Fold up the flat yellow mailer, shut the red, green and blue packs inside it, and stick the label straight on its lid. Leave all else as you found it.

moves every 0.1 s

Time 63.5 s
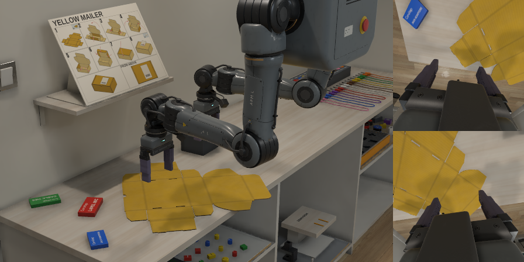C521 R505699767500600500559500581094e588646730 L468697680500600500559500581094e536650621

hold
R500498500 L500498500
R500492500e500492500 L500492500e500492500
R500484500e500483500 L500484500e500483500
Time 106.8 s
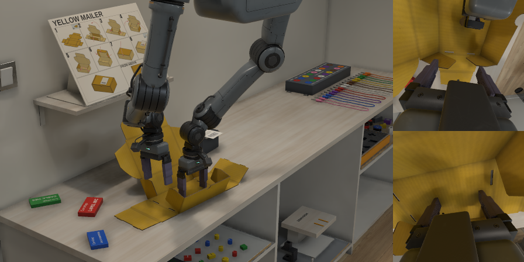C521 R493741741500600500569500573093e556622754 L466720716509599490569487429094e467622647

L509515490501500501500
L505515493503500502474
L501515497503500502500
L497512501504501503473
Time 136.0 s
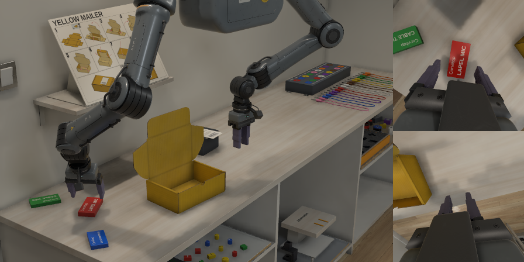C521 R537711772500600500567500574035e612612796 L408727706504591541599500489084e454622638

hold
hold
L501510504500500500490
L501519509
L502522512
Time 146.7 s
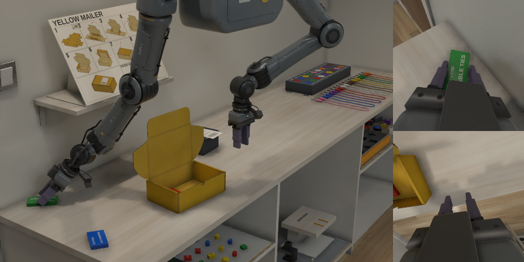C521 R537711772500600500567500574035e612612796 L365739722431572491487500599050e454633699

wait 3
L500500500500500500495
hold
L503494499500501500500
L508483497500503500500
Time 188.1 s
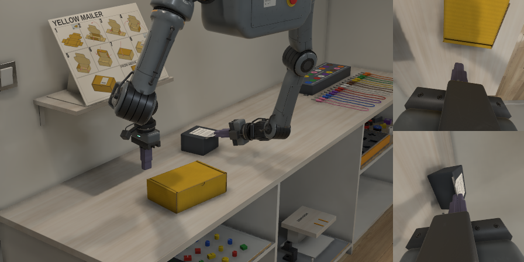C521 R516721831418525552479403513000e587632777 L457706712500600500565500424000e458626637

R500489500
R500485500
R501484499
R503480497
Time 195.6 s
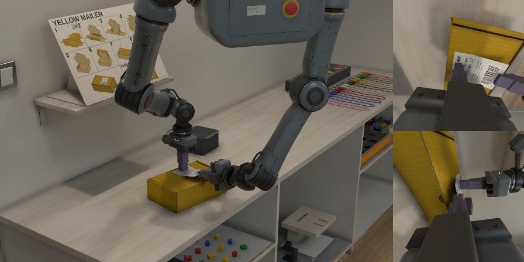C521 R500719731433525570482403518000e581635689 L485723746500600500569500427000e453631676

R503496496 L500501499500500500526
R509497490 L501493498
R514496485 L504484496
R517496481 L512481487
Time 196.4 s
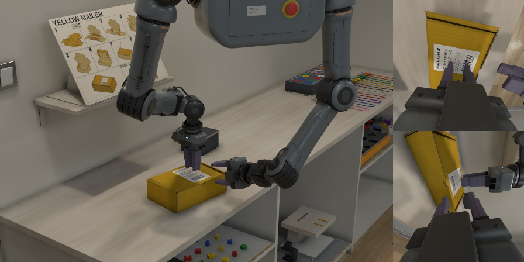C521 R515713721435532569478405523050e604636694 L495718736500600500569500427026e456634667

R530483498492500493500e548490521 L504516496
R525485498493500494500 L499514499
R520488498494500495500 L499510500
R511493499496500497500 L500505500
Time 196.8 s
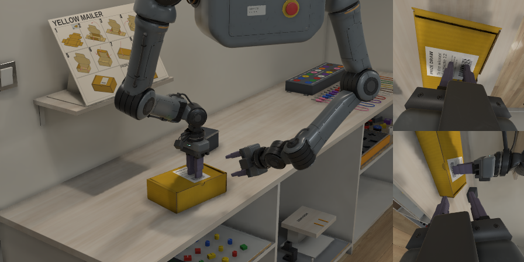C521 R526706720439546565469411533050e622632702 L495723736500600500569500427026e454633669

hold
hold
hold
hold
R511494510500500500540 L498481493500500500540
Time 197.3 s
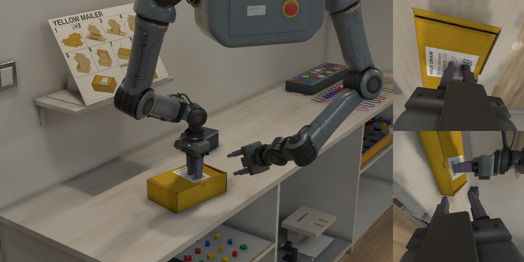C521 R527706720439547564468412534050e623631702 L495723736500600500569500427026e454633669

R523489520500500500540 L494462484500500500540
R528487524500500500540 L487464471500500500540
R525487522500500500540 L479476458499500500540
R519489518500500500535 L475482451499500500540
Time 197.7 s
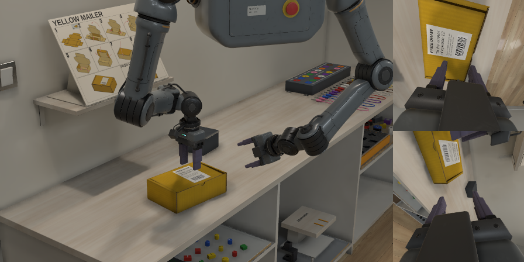C521 R537701729439547564468412534066e635625710 L492710726500600501569500427053e455634652

R515492514e514490513 L476482450500500500534
R509496508 L476482451
L476483452e481481457
L480486459e479479466
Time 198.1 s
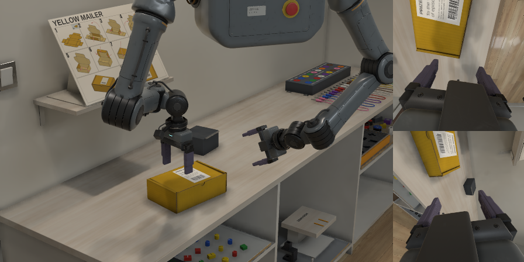C521 R542698734439547564467412534093e639622713 L481701702500600501569500427094e449627631

L485489470e481481475
L493494484e490489487
Le498497496
hold
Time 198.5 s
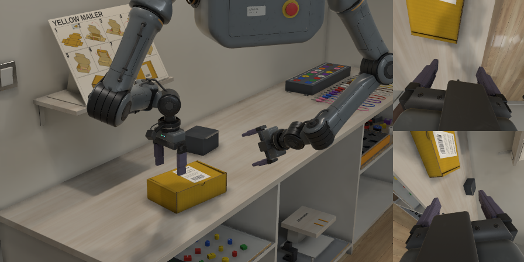C521 R542698734439547564468412534093e638622713 L477698693500600500569500427094e443622623

hold
hold
hold
hold
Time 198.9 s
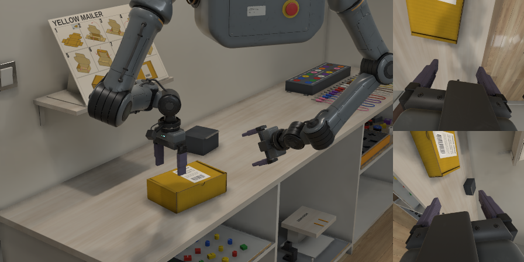C521 R542698734439547564468412534093e638622713 L477698693500600500569500427094e444622623

hold
hold
hold
hold
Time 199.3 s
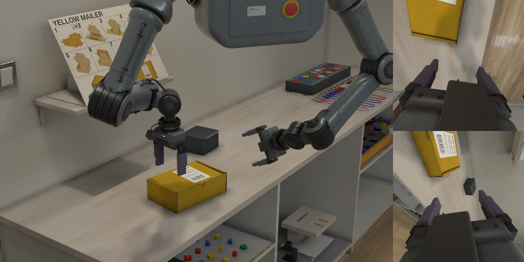C521 R542698734439547564468412534093e638622713 L477698693500600500569500427094e444622624

done
